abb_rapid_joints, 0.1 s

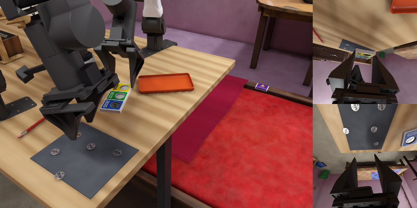R joints 13 5 103 54 86 -10, 382 -223 105, 30 13 -95, -39 92 1, 51. L joints 57 4 118 17 91 1, 280 -38 77, 37 -54 -76, 83 56 1, 49. Camera 754 -385 421, -58 57 -58, 71 70 -2
T_ROB_R: MoveAbsJ [12.9,5.0,102.8,53.6,86.4,-9.5], vmax, fine, tool0;
T_ROB_R: g_MoveTo 50.9;
T_ROB_L: MoveAbsJ [57.4,3.7,118.1,17.4,91.3,0.6], vmax, fine, tool0;
T_ROB_L: g_MoveTo 49.1;

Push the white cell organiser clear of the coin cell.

T_ROB_R: MoveAbsJ [7.7,3.8,102.8,54.3,84.1,-14.2], vmax, fine, tool0;
T_ROB_R: g_MoveTo 74.9;
T_ROB_L: MoveAbsJ [50.2,-0.3,122.5,18.5,79.4,-12.9], vmax, fine, tool0;
T_ROB_L: g_MoveTo 44.7;
